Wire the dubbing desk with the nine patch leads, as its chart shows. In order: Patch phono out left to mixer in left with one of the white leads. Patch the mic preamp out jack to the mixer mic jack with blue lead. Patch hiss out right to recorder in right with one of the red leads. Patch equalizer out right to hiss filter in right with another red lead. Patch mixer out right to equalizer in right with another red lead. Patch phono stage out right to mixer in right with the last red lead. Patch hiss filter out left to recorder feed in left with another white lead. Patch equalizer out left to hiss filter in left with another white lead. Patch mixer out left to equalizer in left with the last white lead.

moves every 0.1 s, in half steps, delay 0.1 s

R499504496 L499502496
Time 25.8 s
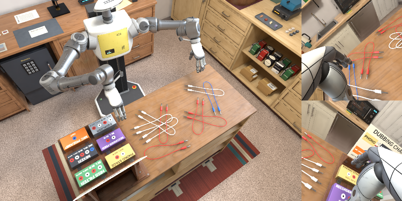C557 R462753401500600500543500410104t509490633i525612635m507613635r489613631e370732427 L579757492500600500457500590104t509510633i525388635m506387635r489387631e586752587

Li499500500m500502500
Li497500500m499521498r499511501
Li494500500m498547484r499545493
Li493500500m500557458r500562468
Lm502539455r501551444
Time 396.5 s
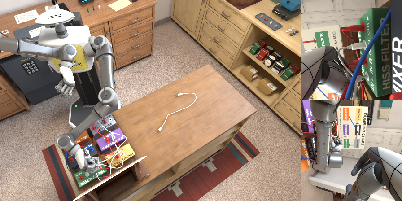C557 R383732411440558445568500427012t516531622i518571624m506547580r489544571e318667434 L434799336584553507488506599000t518461622i519439623m507452569r489454561e443761422

L498534494t505465480
L499540496t505465481
L500546494t505465481
L500550494t505466481
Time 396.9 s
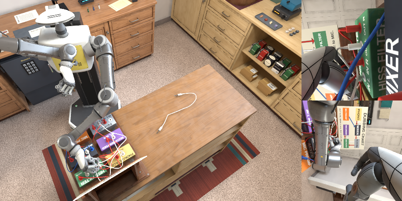C557 R383732412440558444568500427012t516531622i518571624m506547580r489544571e318667434 L434801336584554506488507599000t518460622i519438623m507452568r489453560e443763422

Lt505466480
Lt505466480
Lt505466480
Lt505466480
Lt504466481i507532477
L499526496503500497500t502475488i505524485m500500502r500501502
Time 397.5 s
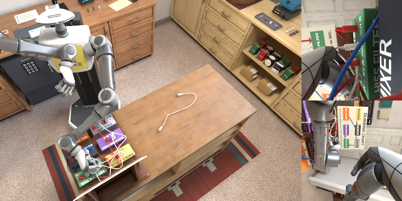C557 R383732412440558444568500427012t516531622i518571624m506547580r489544571e318667434 L434802336583555506488508599000t518460622i519438622m507452568r489453560e443764423

R502506491502498499500 L499518496t500493497i501507496m500502507r500503507e519488503
R504508493502492499500 L499512496501500498500t499507500i499493501m500501508r500501507e519488501
R509510494500486500500 L499504498t499509501i499491501r500501506
R513512495500480500500 L499502498t499509501i499490501m499500504r500501505
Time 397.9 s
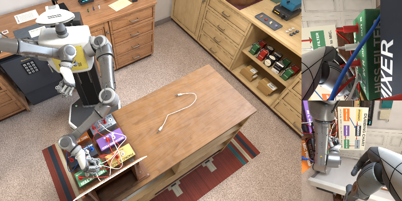C557 R384733411443558443571501429012t516531622i518571624m506547580r489544571e316668433 L434802336582556505488509599004t517464621i519435623m507453575r489455567e445763423

R517516494500478500500 L495496497t499505501i499493501m499500505
R520522491500474500500 L487476499t500501500m499499507
R522524488500472500500 L478450504t500499500m500499506
R522524488499474498500 L474420511504500499500i500501500m500499503
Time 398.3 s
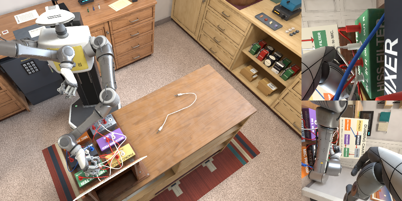C557 R389736409453558434582501442012t516531622i518571624m506547580r489544571e314671429 L433798336583555506488508599015t516470622i517426624m506453582r489456571e445760422

R522522490499476498500 L478402520i500503500m500500499e521440493
R523522492500476500500 L491396529i500504500e535436499
R523520492500478500500 L503398534502498501500i500503499m500500498e543440505
R520520491500480500500 L519408534503498512500m500500498e557446512
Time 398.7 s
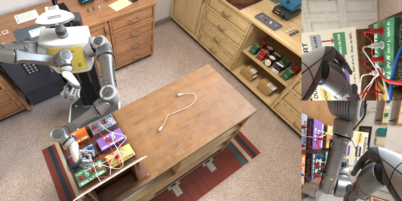C557 R394740408465558426590500457012t516531622i518571624m506547580r489544571e312676425 L429778342583555506489507599013t516470622i518428624m506453582r489456571e450749422

R518520489500482500500 L529422534502500522500
R518520491500482500500 L541436533498502532500
R518518491500482500500 L547450529497502538500
R516518492500482500500 L555458527498502540500
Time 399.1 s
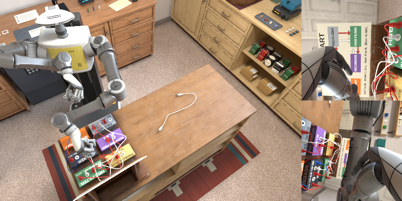C557 R398743406475557422595500469012t516531622i518571624m506547580r489544571e310681421 L435763349573569504489505599012t516469622i518429623m507453580r489456571e464743426

R514518492499484498500 L558466524498502540500
R514518492499484498500 L562474523498502540500
R514516490500484500500 L563482521500502539500e579500552
R514516490500484500500 L567486520500502539500e579502558
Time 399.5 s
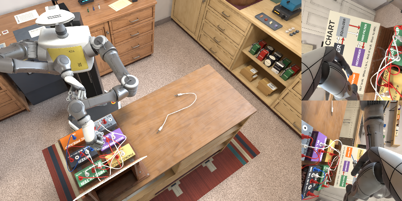C557 R402746405484557419598500481012t516531622i518571624m506547580r489544571e308685418 L446757355550587502490504599012t516469622i518429623m507453580r489456571e480744435

R514516490500484500500 L570490517497502538500e576508561
R514516492500484500500 L574498516497502538500e575510567
R512516491500486500500 L576500515498502540500e569512567
R512514491500486500500 L578502515498502540500e567516574
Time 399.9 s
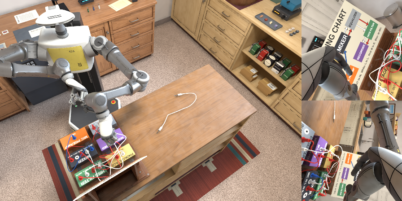C557 R405748404493557418600500492012t516531622i518571624m506547580r489544571e306689416 L460755359525597500491503600012t516469622i518429623m507453580r489456571e494747447

R513516493500484500500 L580508514498504540500e560518571
R511514493499484498500 L582510514500504539500e556512574
R510514491499486498500 L584514511500502539500e549512570
R510514491500486500500 L584516511497502538500
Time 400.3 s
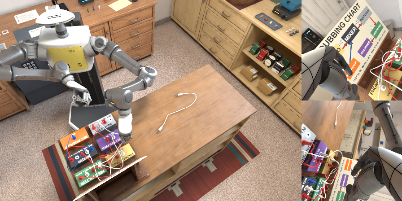C557 R409751403502556417600500502012t516531622i518571624m506547580r489544571e303694414 L476756362496600499493501600012t516469622i518429623m507453580r489456571e504750459

R510512491500484500500 L585518509497504538500
R509512494502484499500 L587520509500504539500
R506512492501486498500 L585520509500504539500
R504508493499488498500 L583520508499502537500
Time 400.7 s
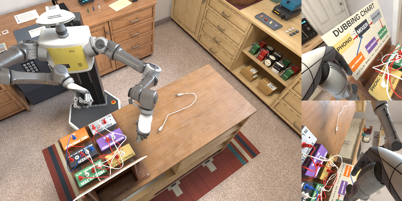C557 R411753402511556418599500513012t516531622i518571624m506547580r489544571e301697412 L492759365469595499496500600012t516469622i518429623m507453580r489456571e508753467

R503508495500490500500 L581520508497502538500
Re502486506 L576518507500502539500
L568512507499504537500
L549506504499504529500
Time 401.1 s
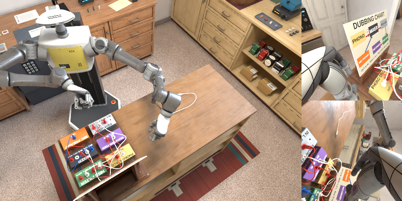C557 R412754402515556419598500518012t516531622i518571624m506547580r489544571e300698412 L508762367443582499498500600012t516469622i518429623m507453580r489456571e508754466

L529504501501502520500
L512500497501500510500
hold
L501502496
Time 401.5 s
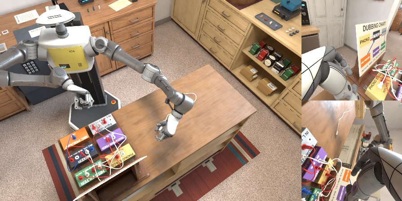C557 R412754402515556419598500518012t516531622i518571624m506547580r489544571e299698412 L512762368433574499499500600012t516469622i518429623m507453580r489456571e506752463

hold
L501504496 B500500501
B500503508
B499507522
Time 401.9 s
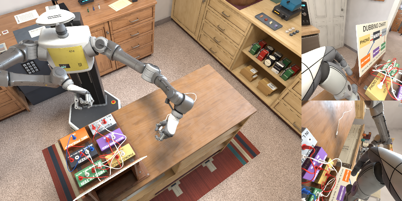C557 R413754402515556419598500519012t516531622i518571624m506547580r489544571e301698411 L513762369433575499499500600012t516469622i518429623m507453580r489456571e507752465

B499513539
B498518553
B497521564
B497523571
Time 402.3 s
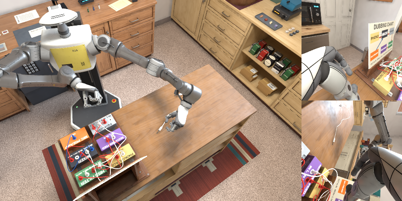C557 R433754410525556421595500530012t516531622i518571624m506547580r489544571e324698406 L536762389434575491487500599012t516469622i518429623m507453580r489456571e521752487

B497524574
B497524573
B497522567
B497519558
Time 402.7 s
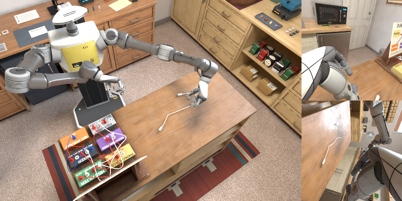C557 R466754430541556428587500549012t516531622i518571624m506547580r489544571e360698403 L571762431437575478467500594012t516469622i518429623m507453580r489456571e536752523

B498515544
B499510530
hold
hold
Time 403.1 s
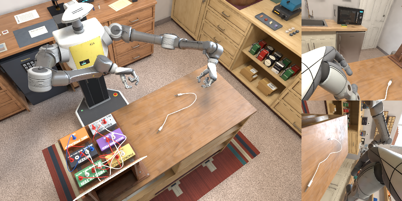C557 R482754444549556433581500559012t516531622i518571624m506547580r489544571e375698404 L587762457440574470456500590012t516469622i518429623m507453580r489456571e540752540

hold
hold
R504502501
hold
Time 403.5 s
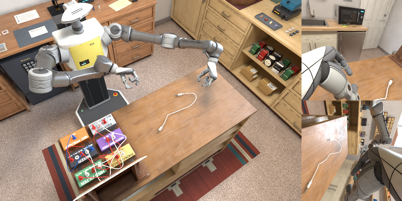C557 R481754443549556433581500559012t516531622i518571624m506547580r489544571e375698404 L586762456440575471456500590012t516469622i518429623m507453580r489456571e540752540

hold
hold
hold
hold
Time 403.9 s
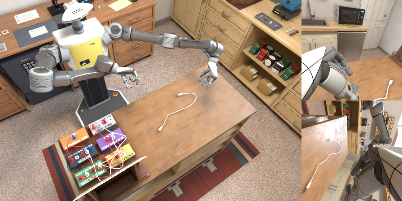C557 R481754443549556433581500559012t516531622i518571624m506547580r489544571e375698404 L586762456440575471456500590012t516469622i518429623m507453580r489456571e540752540

hold
R504516493 L498524507500504500500
R510532489 L492548517500508500500
R515546486500498500500 L489570528500510500500
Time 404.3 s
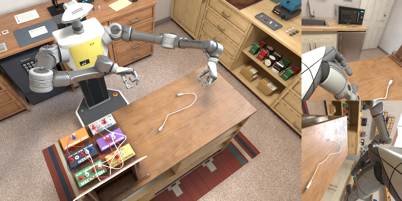C557 R482755443549556433581500559012t516531622i518571624m506547580r489544571e376700403 L585765458440575472458500591012t516469622i518429623m507453580r489456571e540755542

R516552483 L486578533500510500500
R516554483 L483584537501510502500
R516554483 L483584537501512502500
R516554483500498500500e517532495 L483586537500512500500
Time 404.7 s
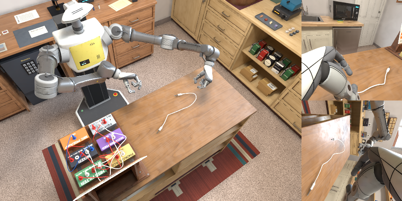C557 R485765440549556433580500559012t516531622i518571624m506547580r489544571e380710401 L582780465438574476464500593012t516469622i518429623m507453580r489456571e538765550

R516554481 L482586536500512500500
R516556483 L482586536502510501500
R516554483 L484582535502510501500
R513544486500498500500 L487566528500510500500
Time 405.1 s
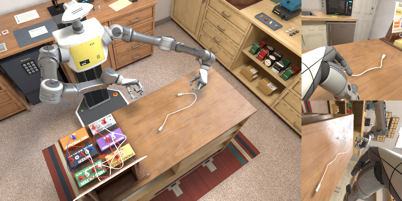C557 R489776437550556434580500560012t516531622i518571624m506547580r489544571e382720399 L578797474436575481472500596012t516469622i518429623m507453580r489456571e536773557

R510532489 L490548519500508500500
L496526507
R501508496 L500510500
L501504498500502500500
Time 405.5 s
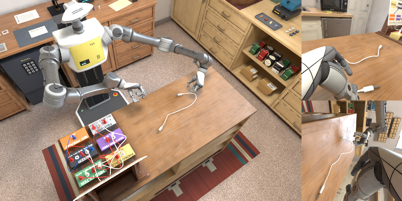C557 R490781436550556434579501561012t516531622i518571624m506547580r489544571e383723399 L576806478435575484476500597012t516469622i518429623m507453580r489456571e535776558

hold
hold
hold
R499502496
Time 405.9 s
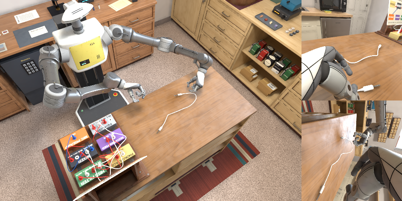C557 R490781436550556434579500561012t516531622i518571624m506547580r489544571e383723399 L576806478435574484477500597012t516469622i518429623m507453580r489456571e535776558

L503500497
R498500494
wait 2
R499504498
hold
L492512494
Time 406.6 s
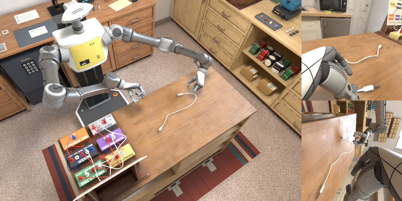C557 R490781436550556434579500561012t516531622i518571624m506547580r489544571e383723399 L576805478435574484477500597012t516469622i518429623m507453580r489456571e535776557

L475526490
L460538488e486524551
L455542487e484526552
L458546488
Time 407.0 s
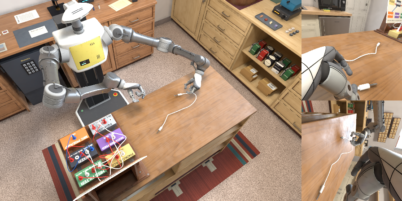C557 R490781436550556434579500561012t516531622i518571624m506547580r489544571e383723399 L569811476435575485477500597012t516469622i518429623m507453580r489456571e533780563

L460552488501500502500
L471548491
L486538493
L497522497
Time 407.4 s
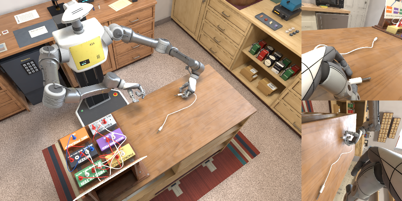C557 R490781436550556434579500561012t516531622i518571624m506547580r489544571e383723399 L563820475435574485477500597012t516469622i518429623m507453580r489456571e530786565

hold
hold
hold
hold
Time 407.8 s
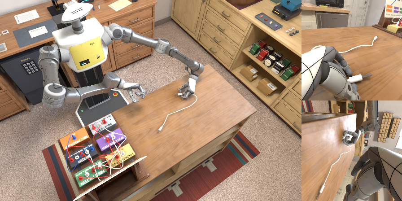C557 R490781436550556434579500561012t516531622i518571624m506547580r489544571e383723399 L563821475435574485477500597012t517469622i518429623m507453580r489456571e530786565

hold
hold
Lt500497500i500504500
Lt501496500
Li501505500
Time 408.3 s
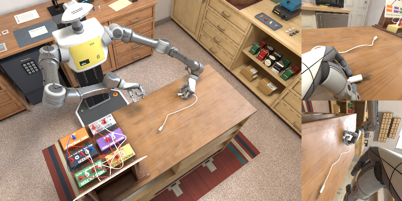C557 R490781436550556434579500561012t516531622i518571624m506547580r489544571e383723399 L563821475435574485477500597009t517467622i518432623m507453580r489456571e530786565

Lt501496500i501505500
hold
Lt500496500i500505500
Li500505500
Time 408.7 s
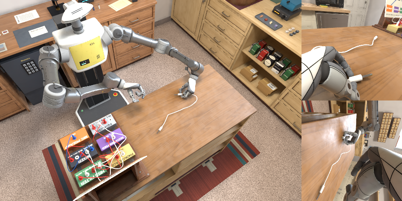C557 R490781436550556434579500561012t516531622i518571624m506547580r489544571e383723399 L563821475435574485477500597003t517464622i519436624m507453580r489456571e530786565

Lt500499500i500502499
Lt500494498i501507497m500500498r500500498
Lt501489497i502510495m500500496r500500497
L498486492t501489497i502511495r500500497
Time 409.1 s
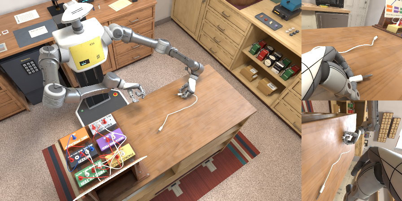C557 R490781436550556434579500561012t516531622i518571624m506547580r489544571e383723399 L563821475435574485477500597002t517463622i519438623m507453578r489456570e530786565

L493458487t501489497m500500497r500500497
L486424479501500498500t501492497i501508496m500500497r500500497
L480404472502504493500t501494498i501506497m500500497r500500497
L474396463503508487500t500493498i501507497m500500497r500499497
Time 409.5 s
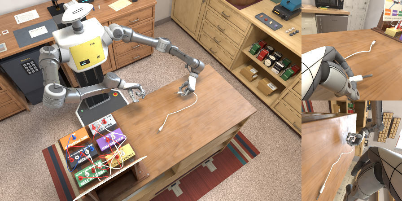C557 R490781436550556434579500561012t516531622i518571624m506547580r489544571e383723399 L560807472437576486478499597001t518463622i519438623m507453573r489456566e532781566

L471398458503510481500t500492498i501508497m500500497r500499497
R503502495 L465402453504512476500t501491497i502509496m500500497r500499497
R503500495 L463404452504514474500t501489497i502511495m500500497r500499497
R505498495499502498500 L459406446504516474500t501489496m500499498
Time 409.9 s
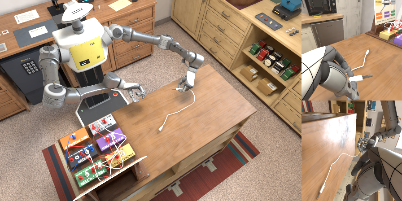C557 R490780436550556434579500561012t516531622i518571624m506547580r489544571e383723399 L554786463449586493486500599001t518462622i519438624m507453570r489455562e536771561

R504500493 L457410445503516472500t501490497m500499498r500499498
R508500490502504499500 L453412440503516470500t500493498i501507497m500499499r500499499
R509500487502504499500 L452414440500516469500t500496499i501505498
R513502486500504500500e515484511 L449416439500518469500m500500501r500500501
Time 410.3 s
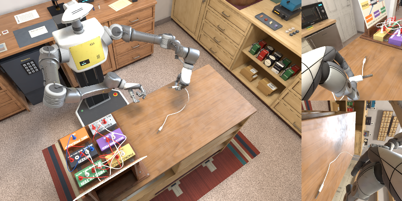C557 R492780434549556433581500559012t516531622i518571624m506547580r489544571e384723399 L545768453467595500497500600002t517463622i519438624m507452568r489454560e539761549

R515506486500504500500 L449418437498518469500t500495498
R517508485500506500500 L448418435498518468500
R518510483500506500500 L448422435498518468500
R520512482500506500500 L448422435495518466500
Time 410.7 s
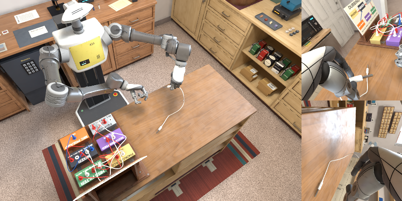C557 R495781432546556431583500556012t516531622i518571624m506547580r489544571e386723400 L535751440490600502510500599002t517463622i519438624m507452569r489454561e539751534

R522514480500506500500 L446422435493518467500
R522518482500506500500 L446420435493518467500
R522520480500506500500 L447420437493518467500
R520522480499506498500 L449418439491518467500m500500501r500500501
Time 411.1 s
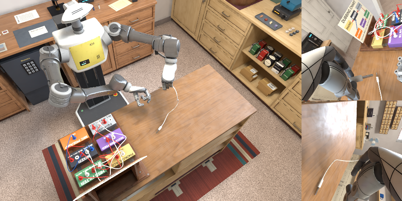C557 R499783428543556429586500552012t516531622i518571624m506547580r489544571e390725401 L525734428514599497523500597002t517463622i519438624m507452569r489454561e535739518

R520522482499506498500 L450416441490518468500t501493498i501507497
R519522485 L452414442490518470500t501492498i501508496m500500499r500500499
R515522486502504499500 L455414446488518470500t501491497
R512522489502504499500 L458410451489516472500t501490497i502510495
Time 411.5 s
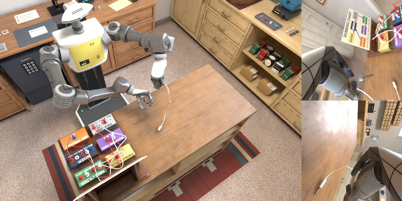C557 R503788425541556428587500549012t516531622i518571624m506547580r489544571e393730402 L516716416535593487535500594002t518463622i519438624m507452568r489454561e529727505

R510518489500504500500e512500507 L464406456489514474500t501489496i502511494
R506514492e507494504 L473418466492510484500t501489496m500499500
R505512495500502500500 L482438478496504493500t501489497i502511495
L492466486t501489496
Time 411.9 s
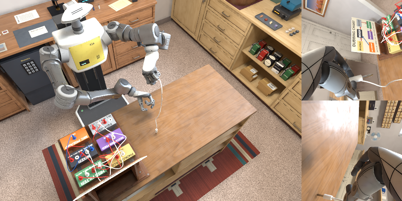C557 R504790424539556427588500547012t516531622i518571624m506547580r489544571e394731403 L511698410545587480542500591002t518462622i519438624m507451568r489454560e522715498

L498488492t501490496i502510495
Lt500494498i501507497m500500499r500499500
Lt500496499i501505498m500501500
Lr500500501
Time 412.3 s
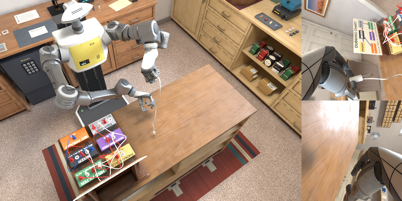C557 R505790424539556427588500547012t516531622i518571624m506547580r489544571e395732403 L510697409545587480542500591002t517463622i519438624m507451568r489453560e521713497

Lm500500501
L498502494m500500501r500501501
R501504498
L498502494
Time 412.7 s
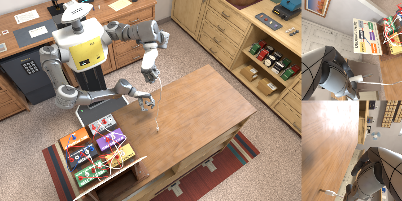C557 R505790424539556427588500547012t516531622i518571624m506547580r489544571e395732403 L510696409545587480542500591002t517463622i519438624m507452569r489454561e520713497

hold
hold
hold
hold
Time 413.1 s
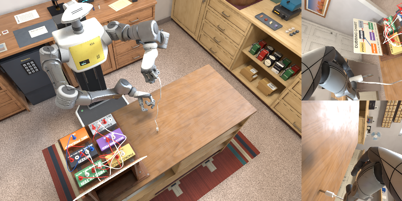C557 R505790424539556427588500547012t516531622i518571624m506547580r489544571e395732403 L510696409545587480542500591002t517463622i519438624m507452569r489454561e520713497

R502506493
R514524474499504496500
R527544452498508494500
R533556438498510492500
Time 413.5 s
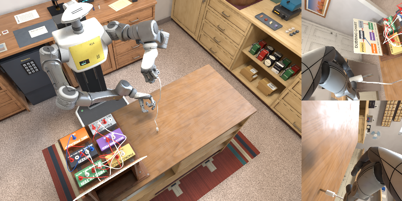C557 R507794419538555425590498544012t516531622i518571624m506547580r489544571e395737403 L510696409545587480542500591002t517463622i519438624m507452569r489454561e520713497

R535556435498510492500e514554507
R533554436496510491500e513550509
R534552440496510491500
R529540443
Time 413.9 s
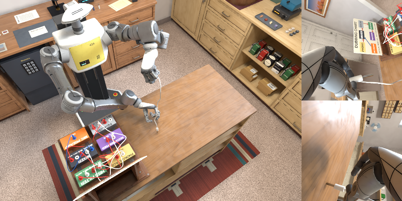C557 R514805406535551421593494537012t516531622i518571624m506547580r489544571e398749405 L510696409545587480542500591002t517463622i519438624m507452569r489454561e520713497

R522530451
R516516459
R513512470
R506508482
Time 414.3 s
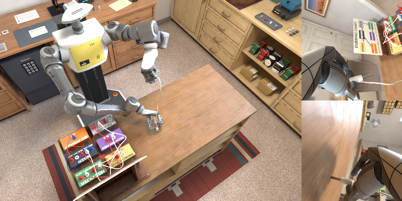C557 R518808398535550421593493537012t516531622i518571624m506547580r489544571e399754407 L510696409545587480542500591002t517463622i519438624m507452569r489454561e520713497

hold
hold
hold
Rt500504500i500497500
Rt501505500i501495500
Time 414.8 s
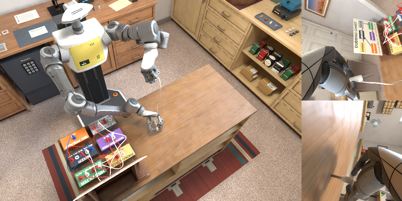C557 R518809398535550421593493537011t517532622i518571624m506547580r489544571e399755407 L510696409545587480542500591002t517463622i519438624m507452569r489454561e520713497

Rt501505500
Rt501505500i501495500
Rt501505500i500495500
Rt501505500i500495500
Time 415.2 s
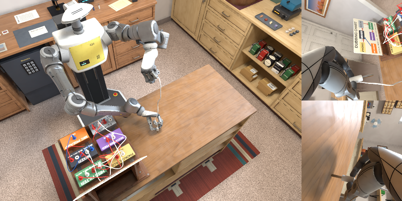C557 R518809398535550421593493537002t518538623i519565624m506547580r489544571e399755407 L510696409545587480542500591002t517463622i519438624m507452569r489454561e520713497

Rt500502499i500498499
Rt500506497i501494496m500500498r500500498
Rt501510496i502490494m500500496r500500497
Rt501510496i502490495r500500497
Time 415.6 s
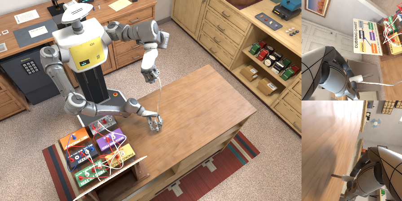C557 R518809398535550421593493537000t518539622i519564623m507547578r489544569e399755407 L510696409545587480542500591002t517463622i519438624m507452569r489454561e520713497

R502488501t501510497m500500497r500500497 L503504495499500498500
R501464512t500510497m500500497r500500497e505452495 L508506498498496494500
R501438529501500502500t500510497m500500497r500500497 L515512502497492490500
R502424547t500510497m500500497r500501497 L524516506495490489500
